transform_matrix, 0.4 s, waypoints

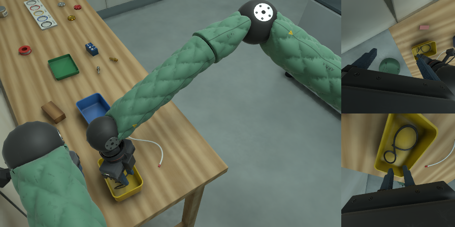R 853 -166 894, -18 5 -98, -25 -97 0, 26. L 923 -3 1092, 0 0 -100, 0 -100 0, 110. Camera 701 206 1681, 5 -62 -78, -99 -10 2
right matrix: 0.951 -0.247 -0.184 0.853 -0.242 -0.969 0.049 -0.166 -0.190 -0.002 -0.982 0.894; gripper: 0.026
left matrix: 1.000 0.002 -0.002 0.923 0.002 -1.000 0.002 -0.003 -0.002 -0.002 -1.000 1.092; gripper: 0.110

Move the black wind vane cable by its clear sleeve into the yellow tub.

right matrix: 0.952 -0.239 -0.190 0.834 -0.235 -0.971 0.043 -0.174 -0.195 0.004 -0.981 0.973; gripper: 0.025
left matrix: 1.000 0.002 -0.001 0.923 0.002 -1.000 0.001 -0.002 -0.001 -0.001 -1.000 1.092
